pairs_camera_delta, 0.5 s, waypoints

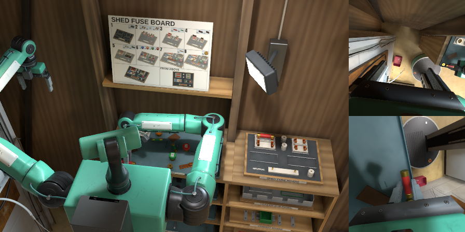R -214 208 1758, -4 90 44, -20 43 -88, 25. L -589 -124 1652, 2 72 69, 99 9 -12, 110. Base. Camera 1387, -2 -72 -69

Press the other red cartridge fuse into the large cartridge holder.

R: position x=+0 y=-10 z=-10 grip=-25 | L: position x=+0 y=+0 z=+0 rotation rx=+0.0 ry=+0.0 rz=+0.0 | base forward=+0 left=+0 turn_left=+0.0
